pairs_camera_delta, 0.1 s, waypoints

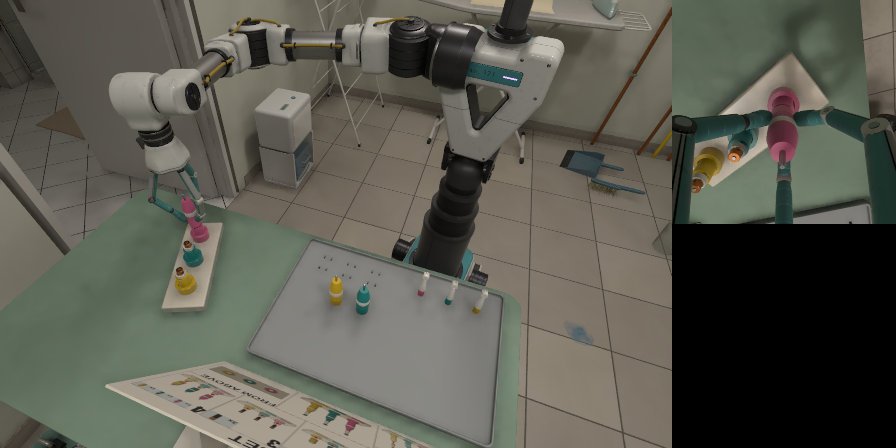R -334 -21 856, 5 71 70, 92 -31 25, 21, tips 0 -20 198, 14 8 198, -13 7 198. Base. Camera 704, 1 -69 -72

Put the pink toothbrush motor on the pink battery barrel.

position x=+1 y=+2 z=+1 rotation rx=+1.5 ry=-1.4 rz=+1.3 grip=-14 thumb thumb_x=+0 thumb_y=+21 thumb_z=-7 index index_x=-27 index_y=-16 index_z=-13 middle middle_x=+26 middle_y=-17 middle_z=-14 | base forward=+0 left=+0 turn_left=+0.0
